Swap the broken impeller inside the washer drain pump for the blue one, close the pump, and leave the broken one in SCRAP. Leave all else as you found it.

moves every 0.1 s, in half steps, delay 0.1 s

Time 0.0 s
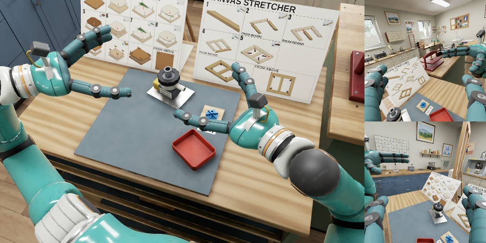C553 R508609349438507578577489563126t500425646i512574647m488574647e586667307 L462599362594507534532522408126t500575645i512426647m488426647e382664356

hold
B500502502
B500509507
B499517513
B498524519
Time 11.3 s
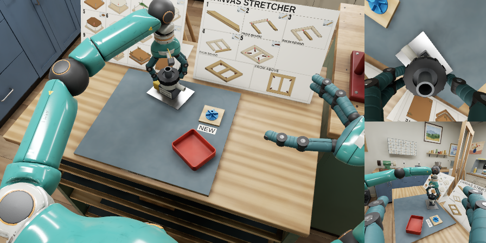C553 R547609338428508569568488572126t500425646i512574647m488574647e589679292 L482674431500600500402500479068t500545645i512460647m488459647e424629384

Lt500504500i500497500m500497500
Lt500503500i500497500m500497500
Lt500501500i500496500m500497500
L501500502500508500500t500501500i500495500m500495500
L501500502500546500500
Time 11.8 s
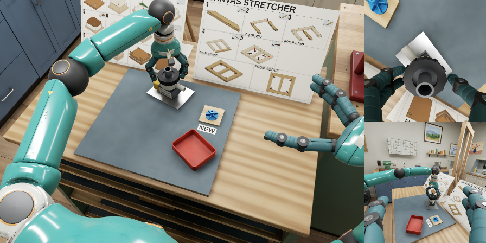C553 R547609338428508569568488572126t500425646i512574647m488574647e589679292 L481674430500600500402500480076t500549645i512455647m488455647e424629384

L500500500500586500500i500497500
L500500500500606500500
L500500500500610500500
L500500500498610501500
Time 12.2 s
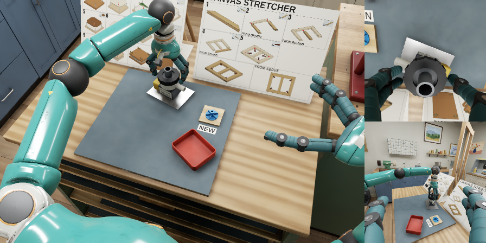C553 R547609338428508569568488572126t500425646i512574647m488574647e589679292 L481674431500600500409500541080t500549645i512452647m488452647e424629384

L500500500498610501500
L500500500500610500500
L500500500500610500500
L500500500500610500500
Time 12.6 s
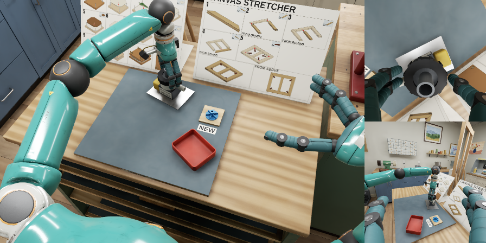C553 R547609338428508569568488572126t500425646i512574647m488574647e589679292 L481674430500600500468500595080t500549645i512452647m488452647e424630384

L502500499500610500500
L500500500498610501500
L500498500498610501500
L500498500499612498500
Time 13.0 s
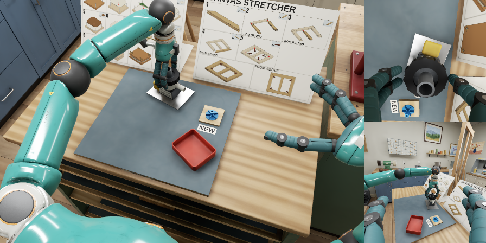C553 R547609338428508569568488572126t500425646i512574647m488574647e589679292 L481674430500600500547501588080t500549645i512452647m488452647e425630384

L500500500499610498500
L500500500500610500500
L500500500500610500500
L500500500500610500500
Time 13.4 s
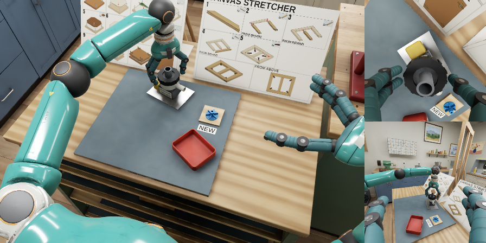C553 R547609338428508569568488572126t500425646i512574647m488574647e589679292 L482674430500600500597500525080t500549645i512452647m488452647e425630384

L498500501500610500500
L500500500500610500500
L500500500498602501500
L500500500498564501500
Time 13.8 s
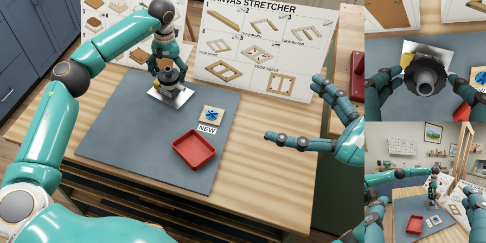C553 R547609338428508569568488572126t500425646i512574647m488574647e589679292 L481674431500600500589500455080t500549645i512452647m488452647e424630384

L500500500500524500500
hold
Lt500495500i500504500m500504500
Lt500487500i500512500m500512500
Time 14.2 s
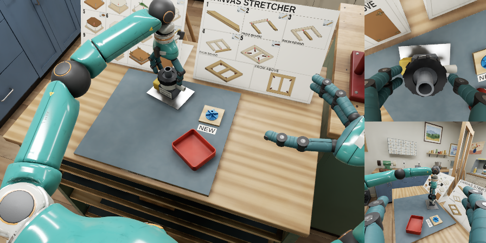C553 R547609338428508569568488572126t500425646i512574647m488574647e589679292 L481674430500600500573500432080t500549645i512452647m488452647e425630384

Lm500512500
Lt500503500i500512500m500512500
Lt500498500i500501500m500502500
Lt500490499i500505499m500506499
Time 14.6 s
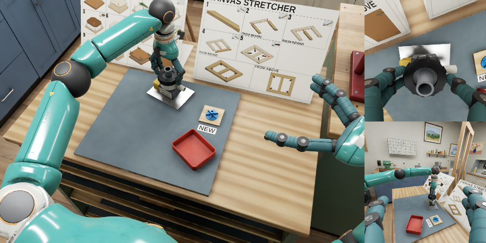C553 R547609338428508569568488572126t500425646i512574647m488574647e589679292 L481674431500600500573500432069t500546646i512460647m488460647e425630384

Lt500480498i500508499m500508499
Lt500480497i500511498m500511498
L500500500500492500500t500481497i500513498m500514498
L498500501500454500500i500514498
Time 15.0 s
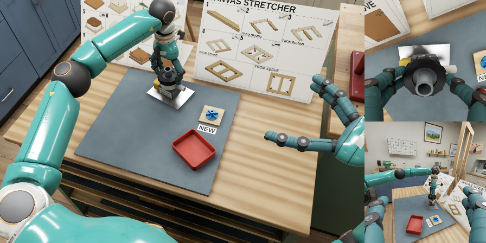C553 R547609338428508569568488572126t500425646i512574647m488574647e589679292 L482674430500600500574500432066t500543646i512459647m488459647e425630384

L498500501500414500500
L498500501500394500500
L498500501501390502500
L498500501501388502500
